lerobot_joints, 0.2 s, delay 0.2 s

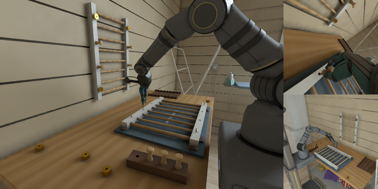R joints -22 41 -41 94 -12 36 72, 538 -167 93, -1 0 -100, 33 -94 0, 5, tips 13 28 104, 20 47 105, 5 46 106. Torso joints 575. Base. Camera 216 474 309, 45 -86 -24, -89 -46 0
{"j1.pos": -21.7, "j2.pos": 40.7, "j3.pos": -40.9, "j4.pos": 94.3, "j5.pos": -12.5, "j6.pos": 35.6, "j7.pos": 72.0, "grip.pos": 6, "thumb_x.pos": 13.2, "thumb_y.pos": 28.5, "thumb_z.pos": 104.4, "index_x.pos": 19.7, "index_y.pos": 46.8, "index_z.pos": 105.5, "middle_x.pos": 5.1, "middle_y.pos": 45.7, "middle_z.pos": 105.6, "t1.pos": 575.0, "forward.pos": 0.0, "left.pos": 0.0, "turn_left.pos": 0.0}

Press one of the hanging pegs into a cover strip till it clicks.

{"j1.pos": -22.1, "j2.pos": 42.5, "j3.pos": -40.9, "j4.pos": 93.5, "j5.pos": -12.8, "j6.pos": 35.7, "j7.pos": 72.5, "grip.pos": 0, "thumb_x.pos": 13.1, "thumb_y.pos": 35.8, "thumb_z.pos": 102.3, "index_x.pos": 18.9, "index_y.pos": 43.2, "index_z.pos": 104.3, "middle_x.pos": 4.9, "middle_y.pos": 42.2, "middle_z.pos": 104.1, "t1.pos": 575.0, "forward.pos": 0.0, "left.pos": 0.0, "turn_left.pos": 0.0}
